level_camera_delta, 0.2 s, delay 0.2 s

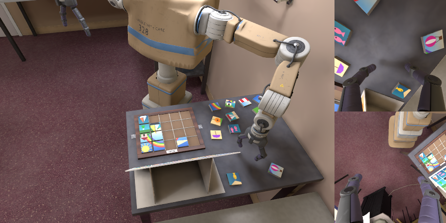R -383 426 837, 0 100 0, 82 0 -57, 126, tips 0 -74 146, 0 74 147. L 343 804 471, 2 100 1, 62 0 -79, 67, tips 0 42 146, 0 -41 147. Base. Camera 860, -1 75 66, 100 1 0

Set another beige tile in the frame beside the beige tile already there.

R500500500 L593513447499469502501t500500500i500500500 B500500500
